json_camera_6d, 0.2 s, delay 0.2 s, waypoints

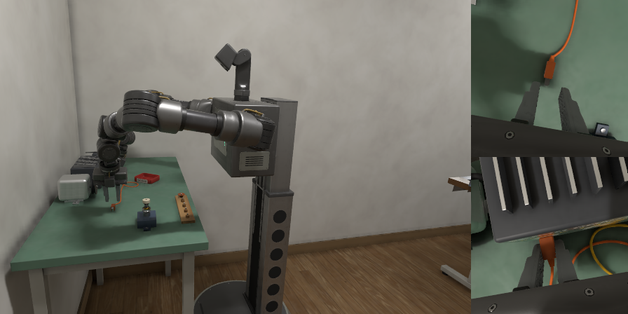R -596 95 1418, -45 89 10, -28 -25 93, 17. L -459 152 1147, -12 87 48, 96 -2 28, 28. Base. Camera 1362, 5 -97 -25
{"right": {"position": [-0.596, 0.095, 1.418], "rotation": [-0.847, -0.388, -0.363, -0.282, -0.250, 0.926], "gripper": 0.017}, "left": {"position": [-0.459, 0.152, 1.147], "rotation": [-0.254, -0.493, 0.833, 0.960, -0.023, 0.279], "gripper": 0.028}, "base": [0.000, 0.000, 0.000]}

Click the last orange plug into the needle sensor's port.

{"right": {"position": [-0.607, 0.095, 1.414], "rotation": [-0.843, -0.394, -0.365, -0.284, -0.250, 0.926], "gripper": 0.000}, "left": {"position": [-0.464, 0.186, 1.156], "rotation": [-0.252, -0.493, 0.833, 0.960, -0.021, 0.278], "gripper": 0.028}, "base": [0.000, 0.000, 0.000]}
